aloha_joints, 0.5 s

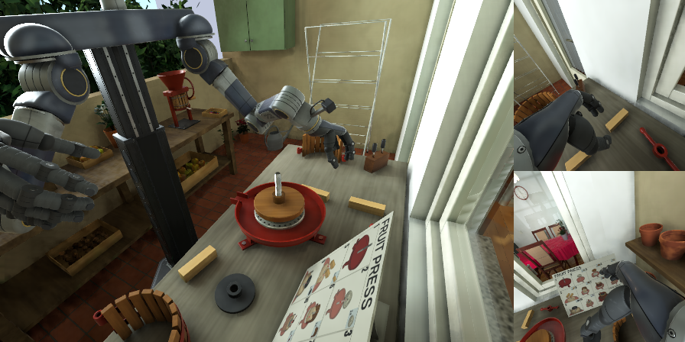R joints 60 52 -27 106 68 -91 47, 503 -291 424, 28 73 -62, 94 -35 1, 96, tips 15 -12 123, 21 106 124, 4 106 125, -13 107 122, -28 104 102. L joints 29 42 -52 87 -10 -99 103, 594 275 198, 41 -5 -91, -19 -98 -3, 46, tips 15 -17 124, 24 -77 125, 6 -77 125, -10 -40 66, -21 -39 59. Torso joints 660. Base. Camera 841 -332 563, -60 60 -53, 74 66 -8
[0.513, 0.736, -0.908, 1.525, -0.176, -1.728, 1.797, 0.47, 0.015, -0.017, 0.124, 0.024, -0.077, 0.125, 0.006, -0.077, 0.125, -0.010, -0.040, 0.066, -0.021, -0.039, 0.059, 1.044, 0.900, -0.465, 1.851, 1.192, -1.588, 0.829, 1.00, 0.015, -0.012, 0.123, 0.021, 0.106, 0.124, 0.004, 0.106, 0.125, -0.013, 0.107, 0.122, -0.028, 0.104, 0.102, 0.660, 0.000, 0.000, 0.000]

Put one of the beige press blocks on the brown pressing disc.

[0.398, 0.772, -0.853, 1.077, -0.204, -1.574, 2.120, 0.46, 0.015, -0.017, 0.124, 0.024, -0.077, 0.125, 0.006, -0.077, 0.125, -0.010, -0.040, 0.067, -0.021, -0.039, 0.059, 1.045, 0.900, -0.464, 1.852, 1.193, -1.589, 0.829, 1.00, 0.015, -0.012, 0.123, 0.021, 0.106, 0.124, 0.004, 0.106, 0.125, -0.013, 0.107, 0.122, -0.028, 0.104, 0.102, 0.660, 0.000, 0.000, 0.000]
